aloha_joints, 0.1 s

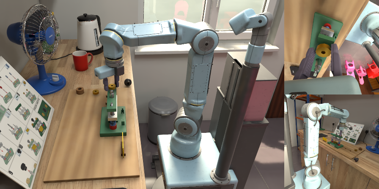R joints 26 -6 28 100 -29 102 -154, 387 27 154, 0 0 -100, -84 -54 0, 37. Torso joints 327. Base. Camera 358 889 664, -8 -84 -54, -100 8 1
[0.462, -0.105, 0.484, 1.750, -0.509, 1.788, -2.684, 0.51, 0.327, 0.000, 0.000, 0.000]

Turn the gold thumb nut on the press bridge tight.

[0.467, -0.106, 0.492, 1.750, -0.508, 1.788, -2.592, 0.51, 0.327, 0.000, 0.000, 0.000]
